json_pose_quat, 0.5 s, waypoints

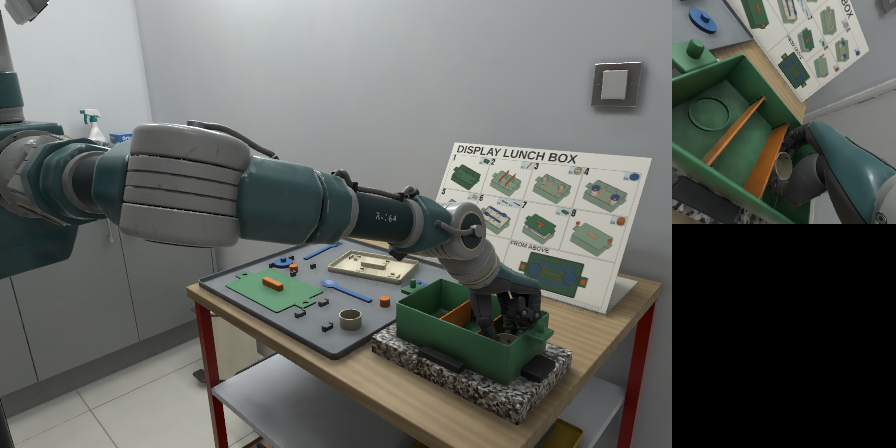R 422 -654 57, -2 -25 -97, 99 -12 2, 33, tips 15 23 124, 24 71 125, 6 71 125, -10 43 56, -22 42 51. Base. Camera -190 -855 434, 73 61 -30, 63 -78 -4
{"arm": {"position": [0.422, -0.654, 0.057], "rotation": [0.091, 0.744, 0.656, -0.091], "gripper": 0.033, "thumb": [0.015, 0.023, 0.124], "index": [0.024, 0.071, 0.125], "middle": [0.006, 0.071, 0.125], "ring": [-0.010, 0.043, 0.056], "little": [-0.022, 0.042, 0.051]}, "base": [0.000, 0.000, 0.000]}

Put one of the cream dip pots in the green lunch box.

{"arm": {"position": [0.422, -0.655, 0.052], "gripper": 0.036, "thumb": [0.015, 0.022, 0.124], "index": [0.024, 0.073, 0.125], "middle": [0.006, 0.072, 0.125], "little": [-0.021, 0.041, 0.051]}, "base": [-0.001, -0.001, 0.000]}
